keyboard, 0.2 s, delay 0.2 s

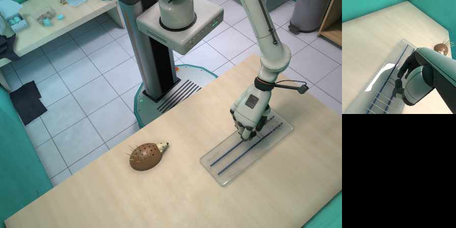R 207 928 505, 17 98 -2, -74 12 -66, 0, tips 24 53 155, 26 81 157, 9 62 105, -14 57 94, -30 55 84. Base. Camera 954, -9 83 55, 99 11 0

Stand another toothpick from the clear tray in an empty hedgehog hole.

> a1 f5 w1
